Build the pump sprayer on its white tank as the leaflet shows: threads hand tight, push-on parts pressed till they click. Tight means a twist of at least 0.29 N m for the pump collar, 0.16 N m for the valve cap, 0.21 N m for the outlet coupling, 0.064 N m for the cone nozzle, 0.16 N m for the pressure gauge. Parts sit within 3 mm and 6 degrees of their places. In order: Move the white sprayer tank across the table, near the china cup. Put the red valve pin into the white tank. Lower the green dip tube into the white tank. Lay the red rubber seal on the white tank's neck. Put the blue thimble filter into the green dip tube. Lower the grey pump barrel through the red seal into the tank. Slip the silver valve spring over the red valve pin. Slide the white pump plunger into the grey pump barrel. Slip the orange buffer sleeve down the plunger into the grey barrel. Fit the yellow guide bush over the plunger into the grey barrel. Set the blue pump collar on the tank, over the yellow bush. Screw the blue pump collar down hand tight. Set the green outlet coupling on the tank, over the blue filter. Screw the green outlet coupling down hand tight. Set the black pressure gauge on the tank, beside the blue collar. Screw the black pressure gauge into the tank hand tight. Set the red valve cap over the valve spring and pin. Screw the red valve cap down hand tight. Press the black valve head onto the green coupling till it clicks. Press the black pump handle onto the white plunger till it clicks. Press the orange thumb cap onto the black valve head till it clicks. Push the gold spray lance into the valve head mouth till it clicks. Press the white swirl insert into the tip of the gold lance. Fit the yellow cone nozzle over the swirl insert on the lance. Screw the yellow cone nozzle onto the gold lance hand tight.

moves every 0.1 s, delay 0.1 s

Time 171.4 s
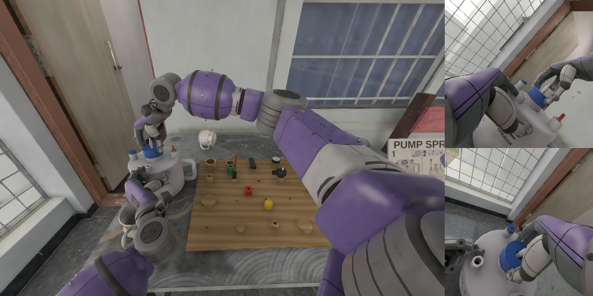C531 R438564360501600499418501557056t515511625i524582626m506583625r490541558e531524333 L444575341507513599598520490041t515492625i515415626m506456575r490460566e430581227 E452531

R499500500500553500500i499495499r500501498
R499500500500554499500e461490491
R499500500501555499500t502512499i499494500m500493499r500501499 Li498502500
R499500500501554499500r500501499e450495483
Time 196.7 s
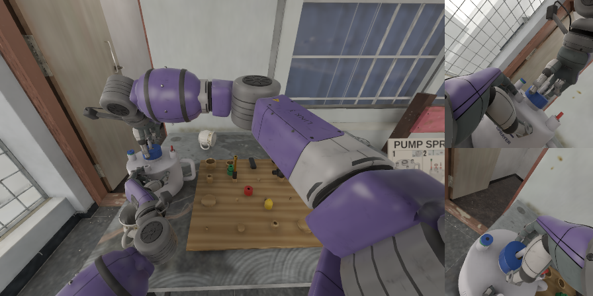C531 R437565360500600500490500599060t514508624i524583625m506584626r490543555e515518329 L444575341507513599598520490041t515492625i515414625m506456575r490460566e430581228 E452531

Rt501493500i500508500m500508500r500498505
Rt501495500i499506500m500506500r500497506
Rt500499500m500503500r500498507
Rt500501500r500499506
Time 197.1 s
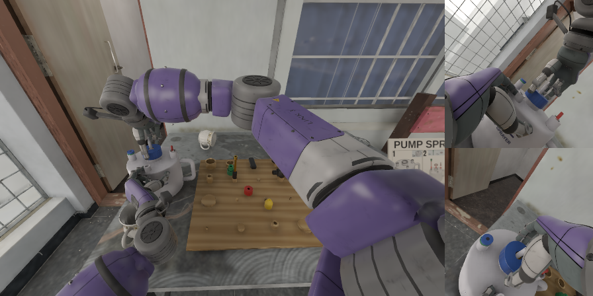C531 R437565360500600500490500600073t515502624i524590625m506591626r490541561e515518329 L444575341507513599598520490041t515492625i515414625m506456575r490460566e430581228 E452531

Rt500506500i500495500m500495500
R500501500t500511500i500489500m500489500
R501501500t500513500i500488500m500488500r500500501
Rt500504500i500499500m500499499
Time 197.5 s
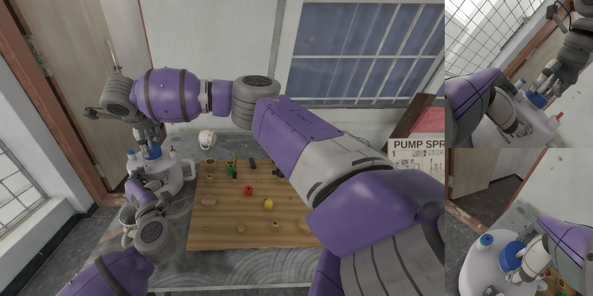C531 R437565360500600500490500600058t515510624i524582626m506583626r490540566e515518329 L444575341507513599598520490041t515492625i515415625m506456575r490460566e430581228 E452531

Rt501516498i499494499m500494498r500500499
Rt502531494i498486498m499486496r500500497
Rt503539490i498481497m499481495
Rr500500497
Rt503540489i498478496m500478495r500500497
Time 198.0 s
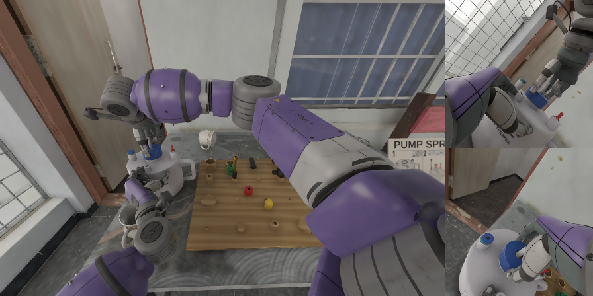C531 R437565359500600500490500599055t515513624i523582625m506583625r490540563e516518330 L444575341507513599598520490041t515492625i515415625m506456575r490460566e430581228 E452531

hold
Rr500500497
Rt502538490i499479497m500480495
Rt502536491i499481498m500481496r500501497
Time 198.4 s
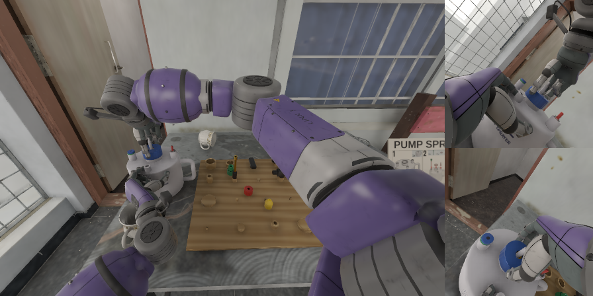C531 R437565360500600500490500599054t515512624i524581625m506582625r490540560e516518330 L445575341507513599598520490041t515492625i515415625m506456575r490460566e430581228 E452531

R500501500500504500500t502534492i499483498m500483496
R500501500500511500500t501532493r500501498
R499501500500512500500t502531494i498484498m499484497r500501499 Li499503499
R499500500500507500500t503530494r500501499
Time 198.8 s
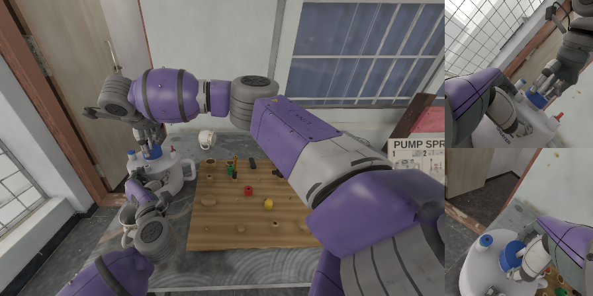C531 R437565360500600500500500600055t513512624i525581626m507583625r490541557e512518329 L444575341507513599598520490041t515492625i515415625m506456575r490460566e430581228 E452531

Rt505529494i498485498r500501499
Rr500501499
Rt506531494
R500501500500504500500t506533493i498483498m499482496
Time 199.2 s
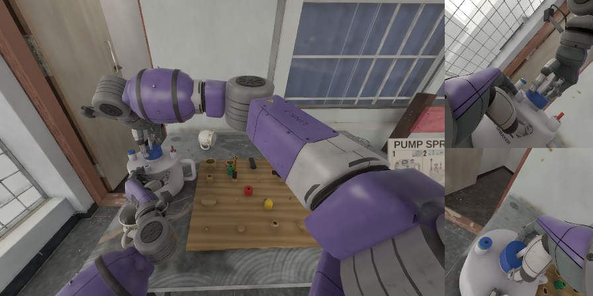C531 R437565359500600500504500600055t513512624i525581626m506583625r490543556e512518328 L444575341507513599598520490041t515492625i515415625m506456575r490460566e430581228 E452531

R500501500500511500500e489498496 Li499503501
R500501500500513500500
R500501500500508500500t506533492i497483497
Li498502500
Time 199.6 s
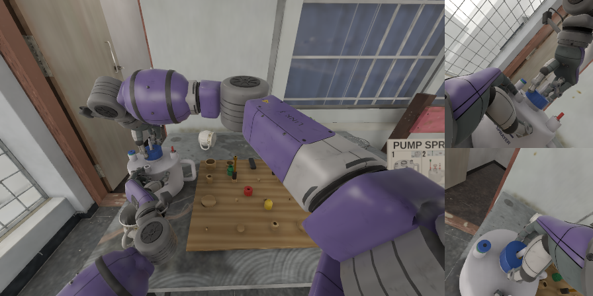C531 R437566360500600500516500599055t513512624i525581626m506583625r490543556e509518327 L444576341507513599598520490041t515492625i515415625m506456575r490460566e430582228 E452531

hold
hold
R499500500500508500500t507533492
R499500500500514500500
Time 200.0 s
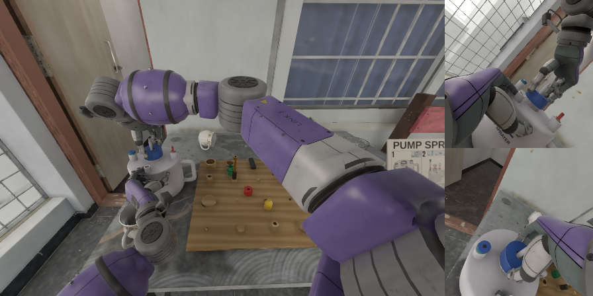C531 R437566360500600500519500598055t513512624i523581625m506583625r490543556e507518327 L444576341507513599598520490041t515492625i515415626m506456575r490460566e430582227 E452531

R499501500500511500500
hold
hold
R499500500500508500500t509533493
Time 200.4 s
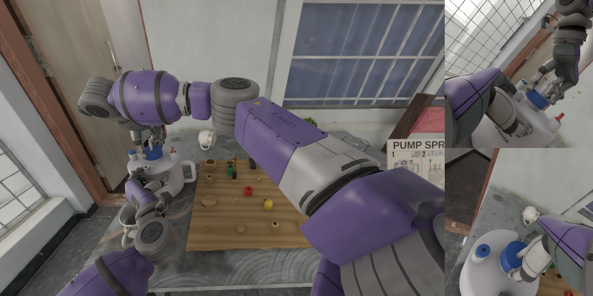C531 R437566360500600500531500595055t513512624i523581625m506583625r490543556e504519326 L444576341507513599598520490042t515492625i515414626m506456575r490460566e430582228 E452531

R499500500500515500500
R499501500500511500500
Li499504500
Lt500491500i500511500m500500498r500500498
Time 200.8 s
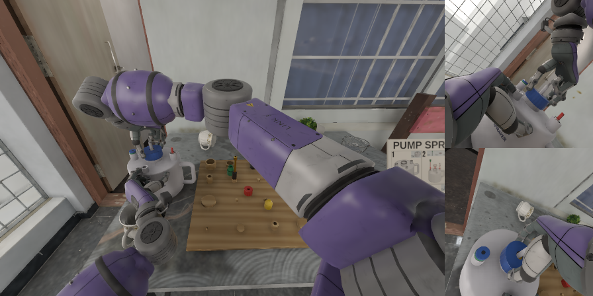C531 R437566360500600500543500590055t513512624i523581625m506583625r490543556e501519324 L444576341507513599598520490042t515492625i515412625m506456575r490460566e430582228 E452531

Rt510532493m500483496 Lt500482499i501519499m500500497r500500497
R499500500500503500500 Lt501479498i502523498m500500497
R499500500500509500500 Lt501484498i501519498m500500497r500500497
R499501500500514500500 Lt500488499i500516499m500500497r500500497
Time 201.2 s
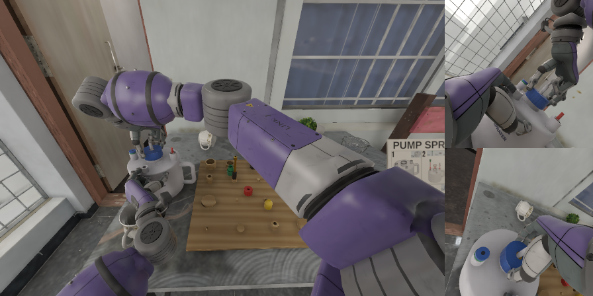C531 R437566360500600500546500589055t513512624i524581625m506583625r490543556e499520323 L444576341508513599598520490038t515488625i516414626m506456572r490460563e430582227 E452531

R499501500500511500500e488498493 Lt500493499i499511499m500500497
Lt500495500i499508500m500500497r500499497
Lt500497500i499506500m500500497
R499500500500502500500t512531493 Lt500499500i499505500m500500497
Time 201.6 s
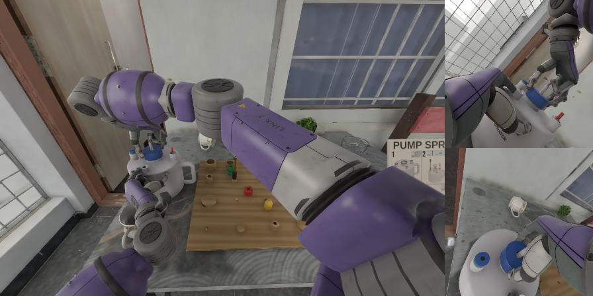C531 R437566360500600500555500584055t512512624i524581625m507583625r490543556e497519321 L444576341508513599598519490039t515489625i516414625m506456568r490459559e429582227 E452531

Lt500499500i499504500m500500499r500499500
Lt501500500m500500501r500500501
Rt510524496i498488498m499487497 Lt501501500i499503500m500500503r500500503
Rt503508500i499496500m500495500 Lm500500504
